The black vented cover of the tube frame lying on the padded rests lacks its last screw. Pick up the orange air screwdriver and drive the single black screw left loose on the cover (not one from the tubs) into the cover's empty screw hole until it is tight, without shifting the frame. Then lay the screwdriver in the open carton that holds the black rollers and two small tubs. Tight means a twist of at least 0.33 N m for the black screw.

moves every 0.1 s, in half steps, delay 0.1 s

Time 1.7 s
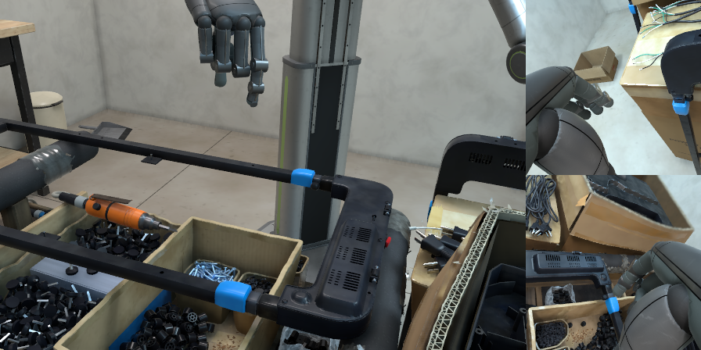C527 R493549411500600500552500415053t518506648i518601648m507552588r488547578l475546571e414496490 L693577439491600498466499594114t518513647i525376648m505376649r485375645l467377622e675562539

R554538497500480500500t500511488i501490483 L486496499495510515500
R552538494498480500500t501511483i502491488 L486496499495510513500
R552538494498480500500t501508485i502491494 L488496500495510513500
R554538495500480500500t501508491i501490499 L488496500495510513500
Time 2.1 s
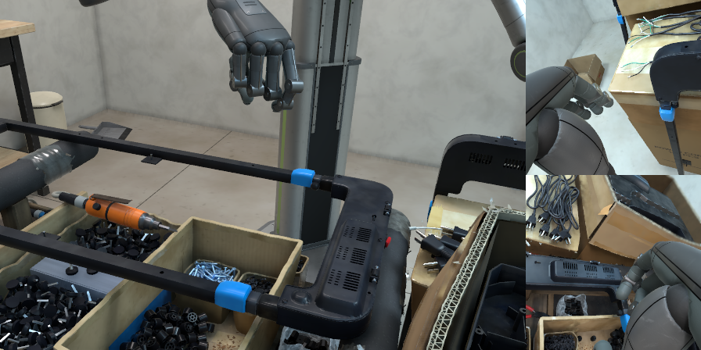C527 R503557410500600500562500422031t519521634i520587630m507552588r488547578l475546571e422517486 L690576438483598496473499596114t518513647i525376648m505376649r485375645l467377622e677561540

R554538495500480502500t501509496i501489500 L488496500495510515500
R556538495500480502500t501510499i500495500 L486496499495510515500
R554538495498480500500i501495500 L486496499495510513500
R554540495500480500500t500506500 L488496500497510514500
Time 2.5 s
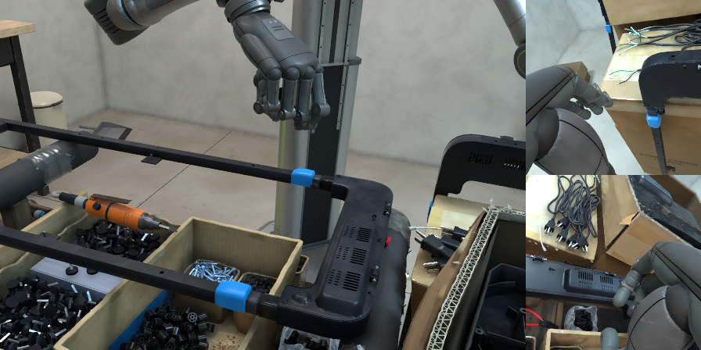C527 R512564408500600500571501430015t520531628i521577630m507552588r488547578l475546571e434533482 L687576438474596495479499598114t518513647i525376648m505376649r485375645l467377622e680560541

R552538494498480500500t500505500i500499500 L487496502497510514500
R554538495500480500500t500501498i501494497m500500499r500501499l500500499 L488496500495510513500
R554538495500480500500t500497500i500499500m500500501r500501500 L486496499495510513500
R554538495500480500500t500499500i500499500m500500501 L486496499495510513500
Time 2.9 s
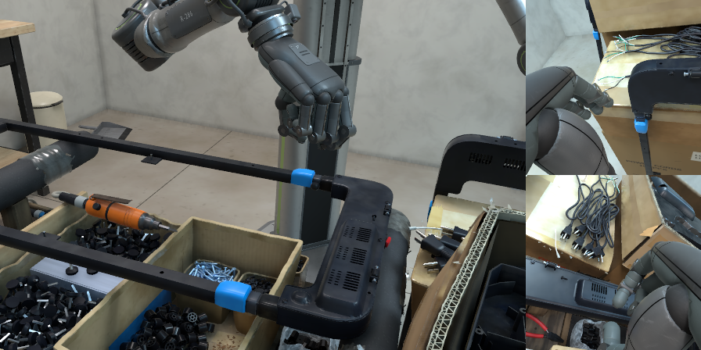C527 R522571407500600500580500439008t520536627i522573629m507551587r488548578l475546571e446545480 L684576437467594495485500599114t518513647i525376648m505376649r485375645l467377622e682560541

R552538494498480500500t500503501r500500501 L486496499495510513500
R552538494498480500500 L488496500495510515500
R552538494498480500500t501507497i501492497m500500498r500500499l500500499 L488496500495510515500
R554538495500482500500t501500500i499500500m500501500r500500501l500500501 L488496500495510513500
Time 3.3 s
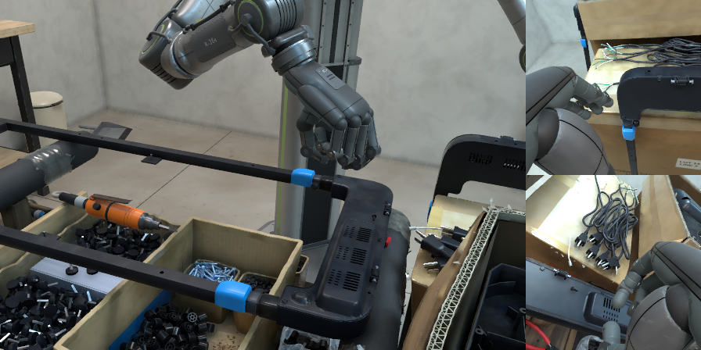C527 R531579405500600500586500450007t520537628i521574630m507551588r488548578l474546570e458553479 L681575437458591495491501600114t518513647i525376648m505376649r485375645l467377622e683559542

R554540495500482500500t500500501i500501500 L486496499495510513500
R555538493500480500500m500500501r500500501l501500501 L486498499497510514500
R552538494498480500500 L486498499497510514500
R548538495498482500500 L486496497495510513500
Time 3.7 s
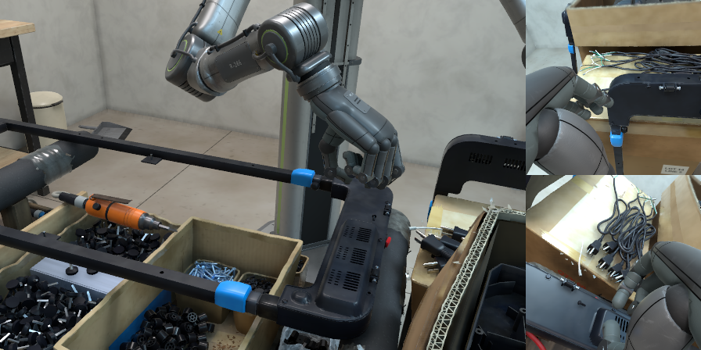C527 R540586404500600500592500460006t521538629i522573629m507552588r488548579l475546571e470559477 L678575436451587496497503600114t518513647i525376648m505376649r485375645l467377622e684558541

R540536496498484500500t500500499 L486496497495510513500
R529534498500488500500 L486496499495510513500
R519530498 L486496499495510513500
R512524500 L484496499495510513500
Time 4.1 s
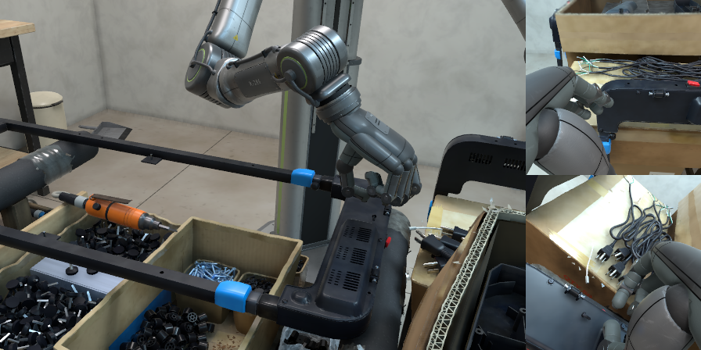C527 R547593403500600500595500469006t521539628i522573629m507552588r488548579l475546571e480562476 L676574435444583497503506600114t518513647i525376648m505376649r485375645l467377622e685557540

R506520501 L484496499495510513500
R502516502498498500500 L484496499497510514500
R500514502 L486496497497510514500
L490498498498508510500
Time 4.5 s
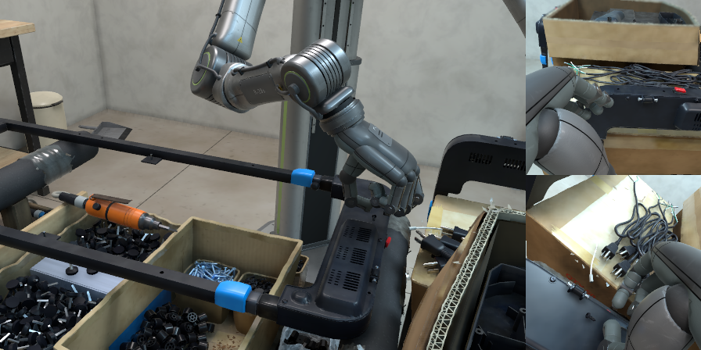C527 R548597402500600500595500470006t521539628i522573629m507552588r488548579l475546571e482564477 L673574435437578499509508599114t518513647i525376648m505376649r485375645l467377622e685556539

L494498501497504505500
hold
hold
hold
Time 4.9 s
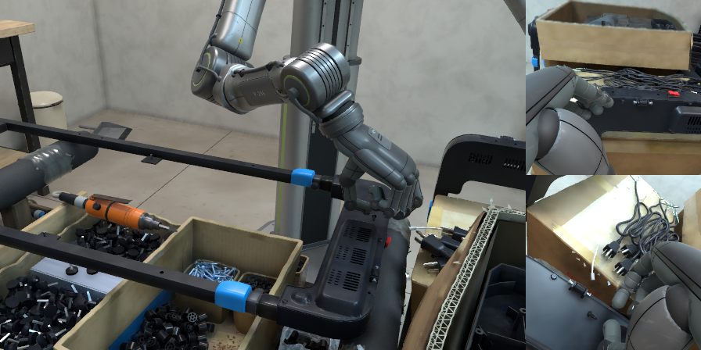C527 R548598402500600499595500470006t521539628i522573629m507552588r488548579l475546571e482564478 L672573434434575500511510599114t518513647i525376648m505376649r485375645l467377622e685555538

R500498502
hold
hold
R499496504 L499498504
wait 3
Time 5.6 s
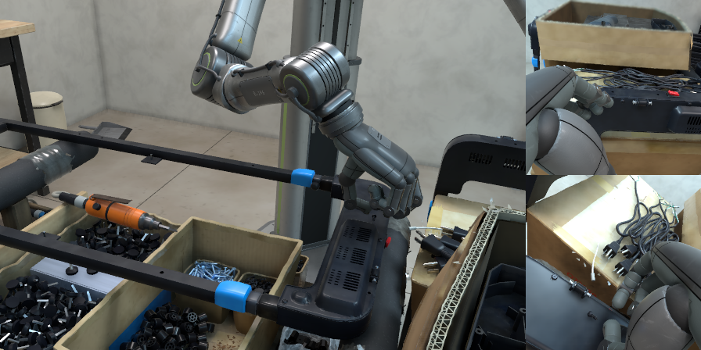C527 R548597402500600499595500470006t521539628i522573629m507552588r488548579l475546571e482564478 L671573435434575500511510599114t518513647i525376648m505376649r485375645l467377622e685556538

hold
R501500504
R502502509
R502504513502502500500
R501506515
R501506515
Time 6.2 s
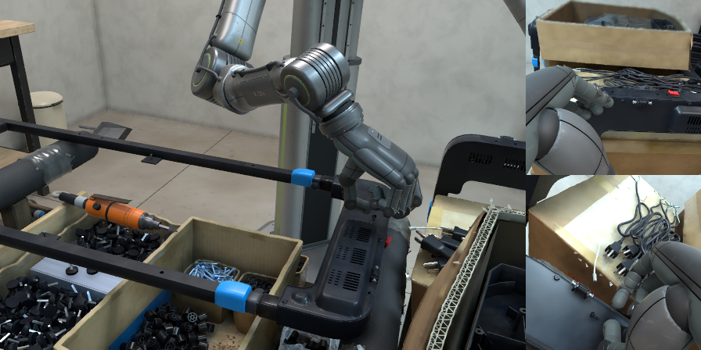C527 R548598403500600500595500470006t521539628i522573629m507552588r488548579l475546571e482565479 L671574435434575500511510599114t518513647i525376648m505376649r485375645l467377622e685556538

R501506515
R502508511
R501510506
R501512504
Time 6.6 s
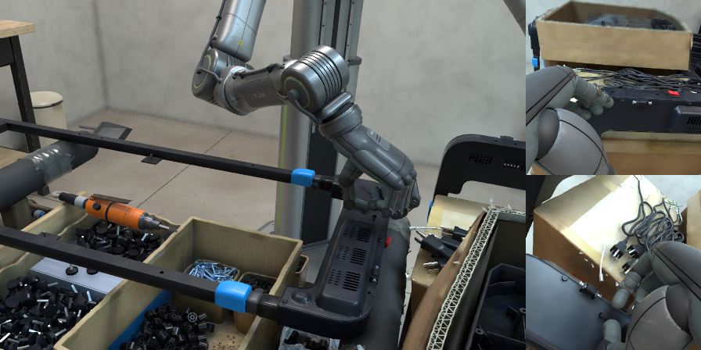C527 R548599405500600500595500469006t521539628i522573629m507552588r488548579l475546571e482566480 L672573435434575500511510599114t518513647i525376648m505376649r485375645l467377622e685556538

R502512502
R500508502
R500506502
R500504502
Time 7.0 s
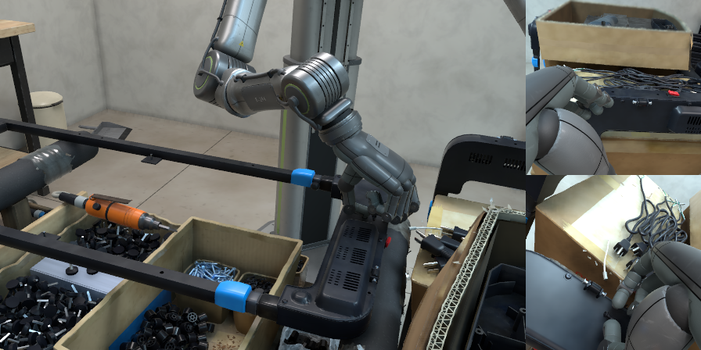C527 R549602406500600500595500469006t521539628i522573629m507552588r488548579l475546571e483567481 L672573435434575500511510599114t518513647i525376648m505376649r485375645l467377622e685556538

R500504502
R500504502
R500498502i499501501
Rt500500501
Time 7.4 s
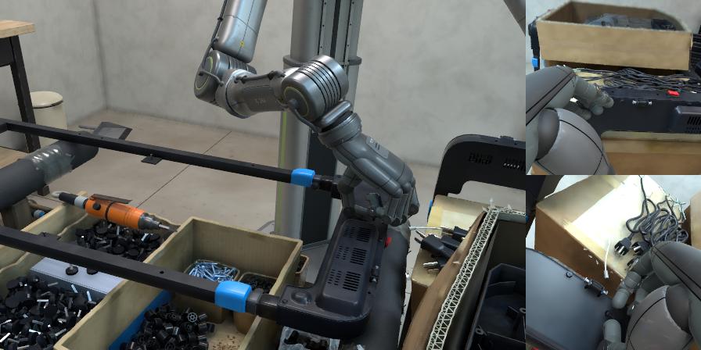C527 R549603405500600500595500469006t521538627i522573629m507552588r488548579l475546571e483567481 L672573435434575500511510599114t518513647i525376648m505376649r485375645l467377622e685556538

Ri499501502
hold
hold
hold
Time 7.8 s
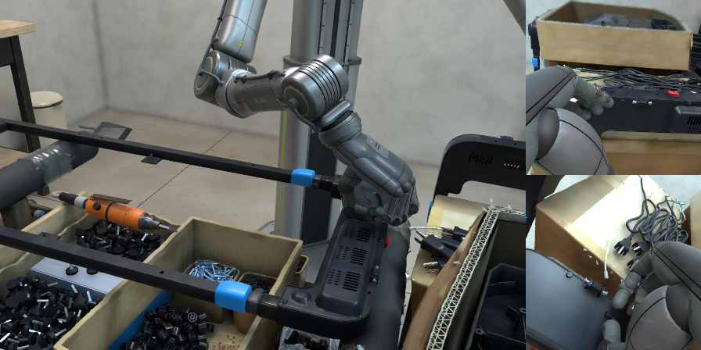C527 R549602406500600500595500469006t521538628i521573629m507551588r488548579l475546571e483567481 L672573435434575500511510599114t518513647i525376648m505376649r485375645l467377622e685556538

hold
hold
Rt500503500i500498501
Rt500505500i501495501
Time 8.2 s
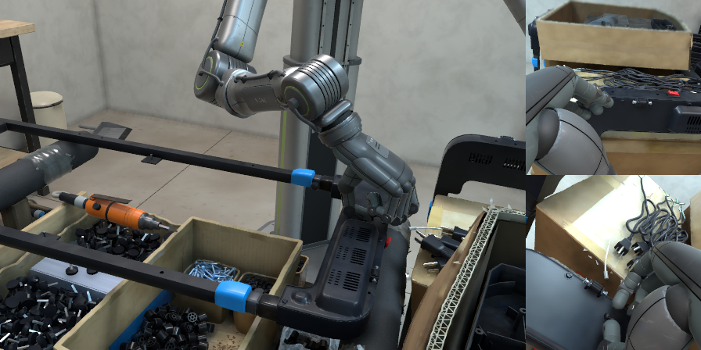C527 R549602406500600500595500469006t521538628i521573629m507551588r488548579l475546571e483567481 L672573435434575500511510599114t518513647i525376648m505376649r485375645l467377622e685556538

Ri501495500
R498500502t500504500i500499500
Rt500503500
Rt500503500
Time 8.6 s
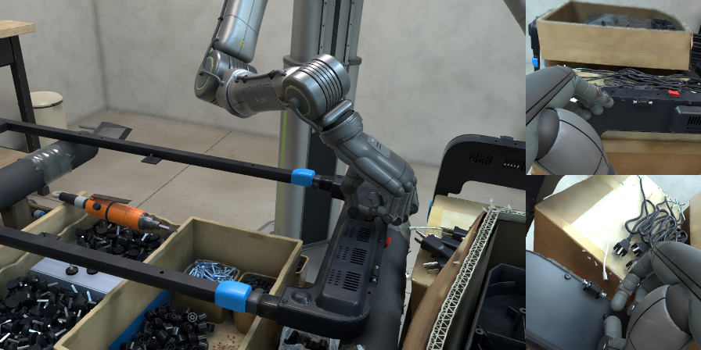C527 R549602405500600500595500469000t521543628i522570630m507551588r488548579l475546571e483567481 L672574435434575500511510599114t518513647i525376648m505376649r485375645l467377622e685556538

R497498504t500504500
Rt500504500
Rt500504500
Rt500500499i500498499r500500499
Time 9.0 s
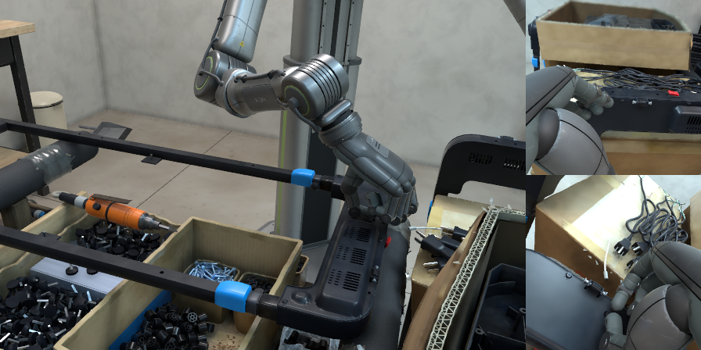C527 R549602406500600500595500469000t521548628i521571630m507551588r488548579l475546571e483567481 L671573435434575500511510599114t518513647i525376648m505376649r485375645l467377622e685556538

R500500502t500501498i500496498m500500497r500500497l500500497
Rt500501498m500500496r500500496
R500498502m500500496l501500497
Rt500498501i500501501m500500503r500500502l500500502
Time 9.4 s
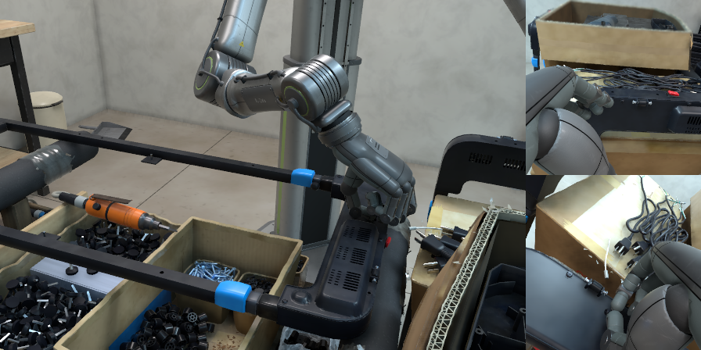C527 R549602406500600500595500469000t521549627i522568628m507551585r488548576l475546569e483567481 L671573435434575500511510599114t518513647i525376648m505376649r485375645l467377622e685556538

R500498502t500501502i500498502
R500500502t500501501i500497501
Ri500496501m500501501
Rt500501500i501495500
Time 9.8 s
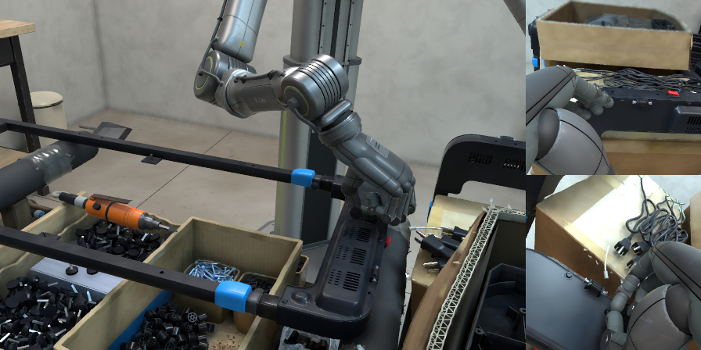C527 R549602406500600500595500469000t521550628i522567630m508551588r488548578l474546571e483567481 L672573435434575500511510599114t518513647i525376648m505376649r485375645l467377622e685556538

Ri500499500
Rt500503498i500498498m500500499r500500498l501500499
Rm500500496r500500496l501500497
Ri500497499
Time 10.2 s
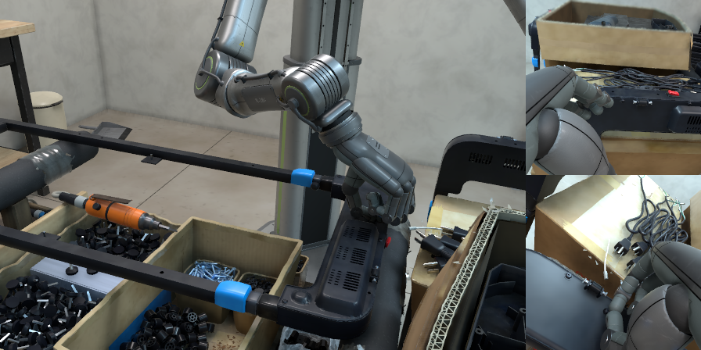C527 R549602406500600500595500469000t521550628i522565630m508552588r488548578l474546571e483567481 L672574435434575500511510599114t518513647i525376648m505376649r485375645l467377622e685556538

R500500502m500500496r500500496l501500497
Rm500500496r500500497l500501497
Rm500500496r500501497
hold
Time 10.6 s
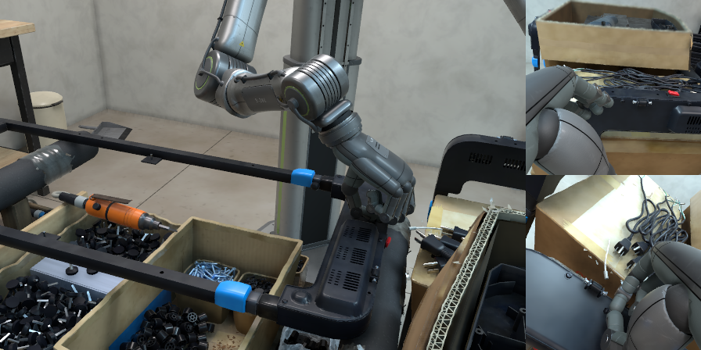C527 R549602406500600500595500469000t521550628i522565630m508552583r488548573l475547567e483567481 L672573435434575500511510599114t518513647i525376648m505376649r485375645l467377622e685556538

R500496502m500501498r500501498l500501498
R500490502
R495486505500498502500
R483486515500492502500r499501499
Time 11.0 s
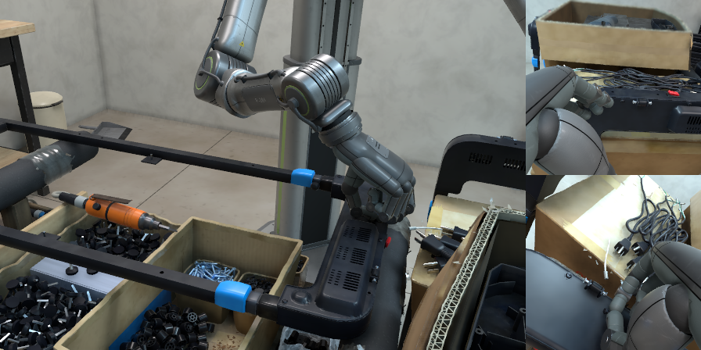C527 R549602406500600500595500469000t521550628i522565630m508553579r489549571l474548564e483567481 L672574435434575500511510599114t518513647i525376648m505376649r485375645l467377622e685556538

R477492524498484500500i500498499r499501500
R482496527498474500500m500499501r500500501l501500501
R493498525500466500500
R502498523502462500500
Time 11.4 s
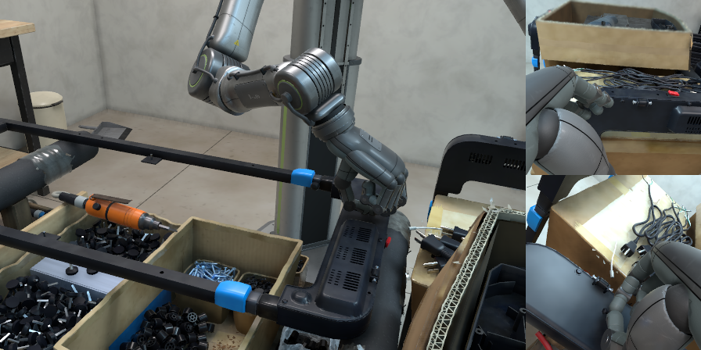C527 R546601408500600499597500477000t520550628i522565630m508553579r488549571l474548564e480566482 L671573435434575500511510599114t518513647i525376648m505376649r485375645l467377622e685556538

R504498521502460500500m500500501
R506498522500460500500
R504496519500452500500
R502498513500436500500
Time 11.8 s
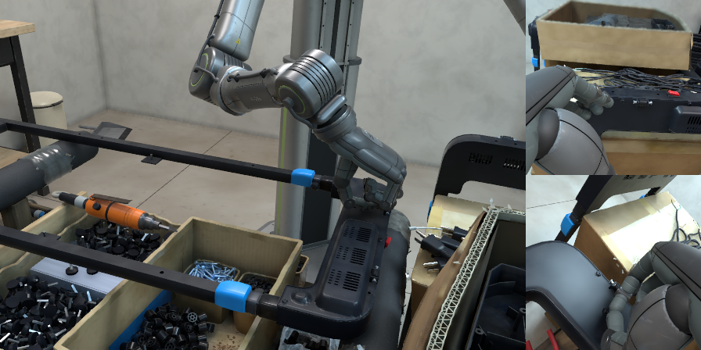C527 R546601412499600500600501501000t520550628i522565630m508552581r488549571l475548565e481565479 L672574435434575500511510599114t518513647i525376648m505376649r485375645l467377622e685556538

R501498506502418500500
R500498502502408500500
R502498502502416500500
R502500502502446500500
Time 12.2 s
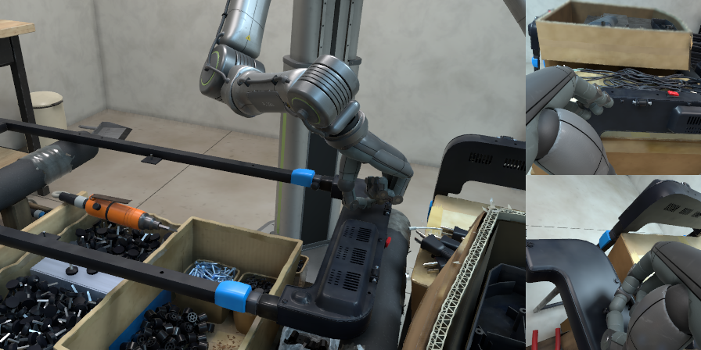C527 R546601413500600499590501544000t520550628i522565630m508552581r488549571l475548565e489561471 L671573435434576500511510599114t518513647i525376648m505376649r485375645l467377622e685556538

R500502502
R500506502i501497498m500500499
R499506504i500498499
hold
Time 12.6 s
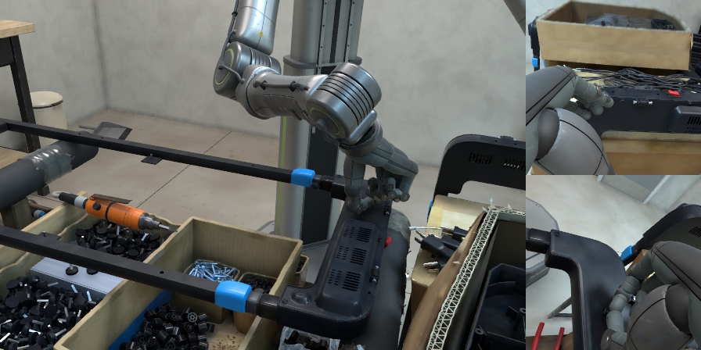C527 R546602413500600500577500564000t520550628i522565630m508552581r488549571l475548565e494559467 L672573435434575500511510599114t518513647i525376648m505376649r485375645l467377622e685556538

Rt500500499i500499500m500500502r500500501l500499501
R500500502t500499500i500499500m500499504r500499503l500498503
Rt500495500i500503500m500498505r500498504l500499505
Rt500492501i499506500m500499504r500498504
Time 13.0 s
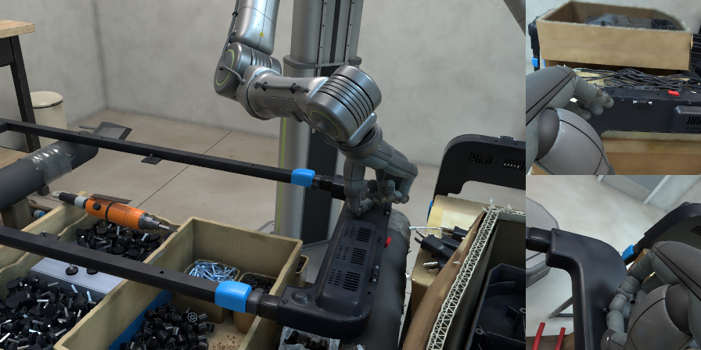C527 R546602414500600500577500564000t520549628i522565630m508552582r489549573l475547566e495560467 L672574435434575500511510599114t518513647i525376648m505376649r485375645l467377622e685556538

Rt500492500i499510500r500500502l500500502
R500498502t500494500i498509500m499501502r500500502l500500502
Ri499507500m499501502
Rr500500502
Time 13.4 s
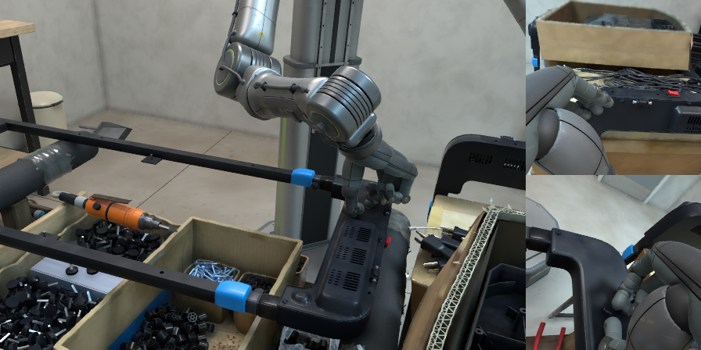C527 R546602414500600500577500564003t520541628i521573629m508551586r489547576l474547570e495560467 L672573435434575500511510599114t518513647i525376648m505376649r485375645l467377622e685556538

Rm500501502
hold
Ri500500501
Ri500499501
Ri500498501
Ri500498501
Ri500497501
R500494502i500498500
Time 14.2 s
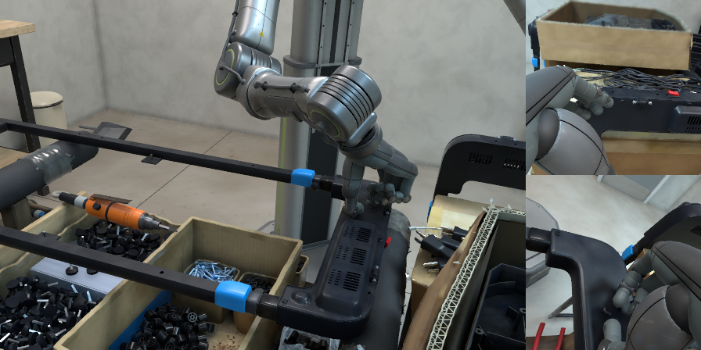C527 R546602414500600500577500564006t520540628i521575630m507552588r489547578l474547571e495560467 L672573435434575500511510599114t518513647i525376648m505376649r485375645l467377622e685556538

R500482502t500499500
R500474502500514500500
R500478502498550500500
R498490502498584500500
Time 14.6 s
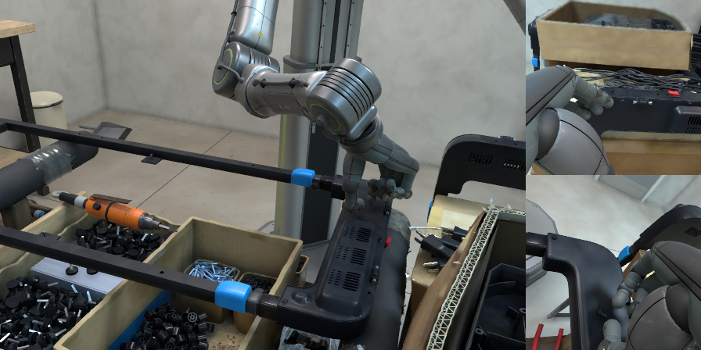C527 R547599413499600500580501560006t520539628i521574630m507552588r489547578l474547571e494559467 L672574435434575500511510599114t518513647i525376648m505376649r485375645l467377622e685556538

R497496504498606500500
R500496502498610498500
R500498502498610498500
R500498502498608498500
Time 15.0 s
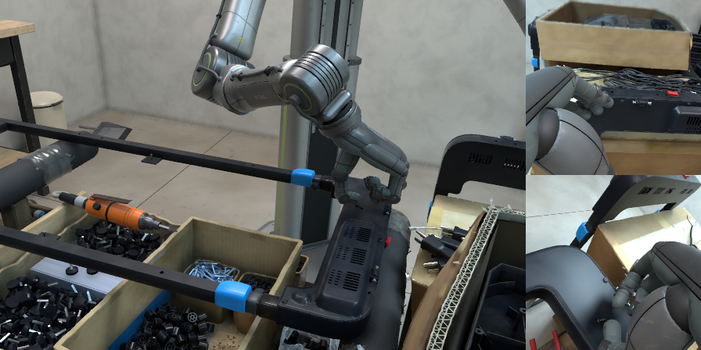C527 R546599414498600500600502503006t520539628i521574630m507552588r489547578l474547571e483564477 L671573435434575500511510599114t518513647i525376648m505376649r485375645l467377622e685556538

R502498502498608498500
R502496502496610497500
R502496502496610499500
R500496502496610499500
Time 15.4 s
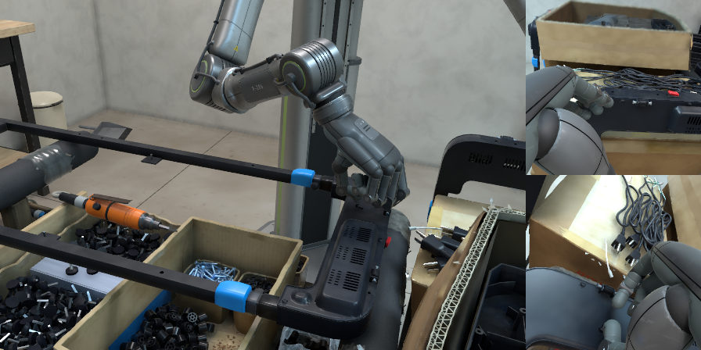C527 R546599414499600501581501442006t520539628i521574630m507552588r489547578l474547571e480571491 L671573435434575500511510599114t518513647i525376648m505376649r485375645l467377622e685556538

R500498502498608502500
R500498500498608502500
R500498502498608502500
R500498502498608502500
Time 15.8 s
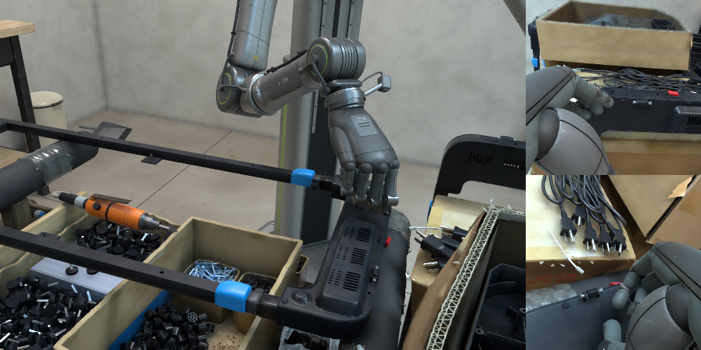C527 R546599413500600501529501404006t520539628i521574630m507552588r489547578l474547571e492578502 L672573435434575500511510599114t518513647i525376648m505376649r485375645l467377622e685556538

R502498502497612504500
R501496504498606502500
R499496506492580490500
R494498511484548480500
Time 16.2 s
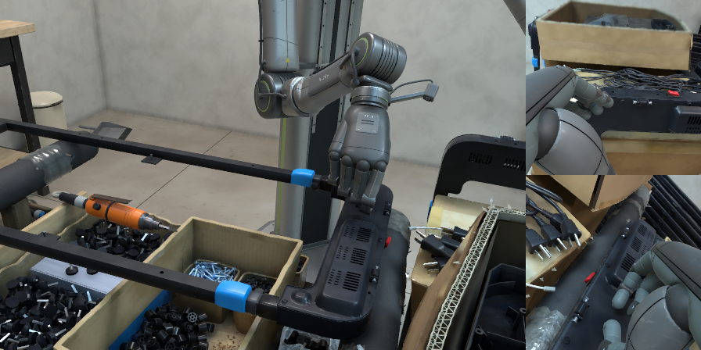C527 R546599414502600499466500406006t520539628i521574630m507552588r489547578l474547571e514581507 L672574435434575500511510599114t518513647i525376648m505376649r485375645l467377622e685556538

R489500512479528473500
R487500514475518471500
R489500512476516469500
R491500513476516469500
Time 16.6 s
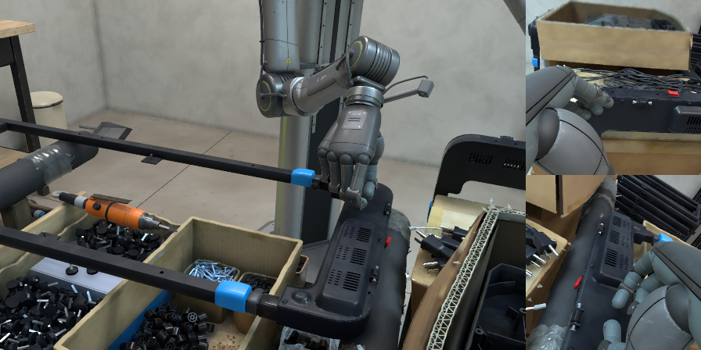C527 R546599415516598485449496414006t520539628i521574630m507552588r489547578l474547571e515583515 L672573435434575500511510599114t518513647i525376648m505376649r485375645l467377622e685556538

R491500513476516469500
R491502514476516469500
R491502514476516469500
R491502513476516467500
